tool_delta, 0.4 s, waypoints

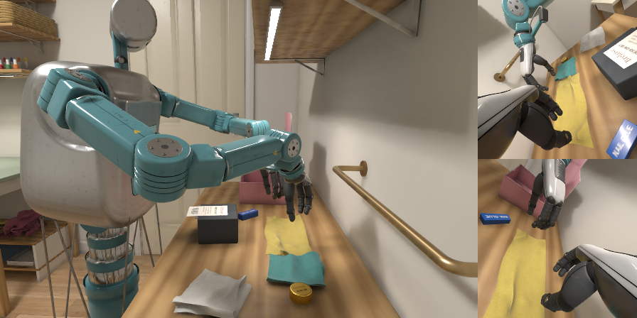R 157 286 728, 5 100 -3, 61 0 79, 47, tips 15 16 124, 21 78 125, 4 78 125. L 107 282 889, 7 100 2, -40 1 92, 33, tips 15 -22 124, 21 -71 125, 4 -71 126. Base. Camera 378, 0 19 98, 100 0 0

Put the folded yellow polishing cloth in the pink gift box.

R509555536492492447498t500501500i500499500m500499500 L538427539507494550512t500506500i500494500m500494500 B500500500
